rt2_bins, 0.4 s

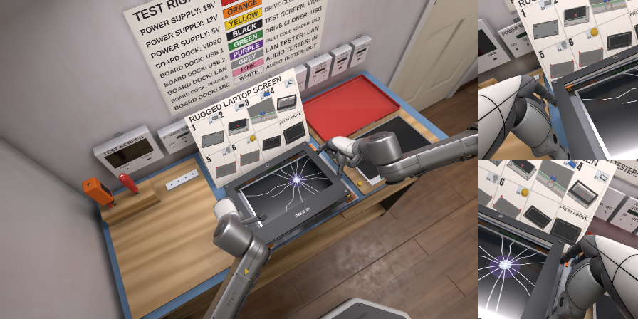R 670 -128 874, 1 23 -97, 100 -4 0, 69, tips 9 -8 133, 18 107 136, 7 47 80, -11 43 71. L 660 234 876, 2 -24 -97, -100 -9 0, 66, tips 9 6 134, 18 -105 136, 6 -47 80, -11 -44 71. Base. Camera 336 300 1726, 51 -17 -85, -46 -88 -10

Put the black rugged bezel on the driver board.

0 135 196 128 123 127 140 126 128 126 128 128 128 128 128 128 128 128 128 128 119 195 127 134 129 139 130 127 130 127 127 128 128 128 128 128 128 128 128 128 128 128
